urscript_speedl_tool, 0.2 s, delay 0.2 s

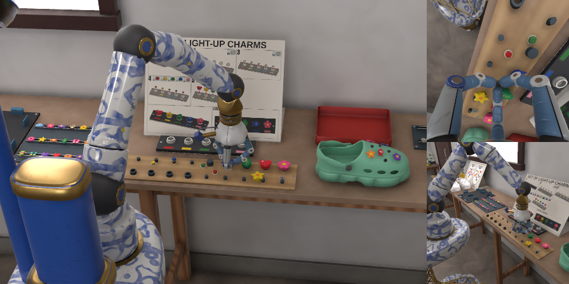R -3 1201 1584, -1 100 0, 26 0 97, 10, tips 0 -12 132, 12 6 132, -12 6 133. Base. Camera 1236, -3 58 82, 100 4 0

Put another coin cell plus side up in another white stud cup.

speedl(in_tool([0.079, 0.185, 0.010, 0.00, 0.00, 0.00]), a=5)
rq_move(255)
set_thumb([0.000, 0.000, 0.000])
set_index([0.000, 0.000, 0.000])
set_middle([0.000, 0.000, 0.000])
set_base([0.000, 0.000, 0.00])
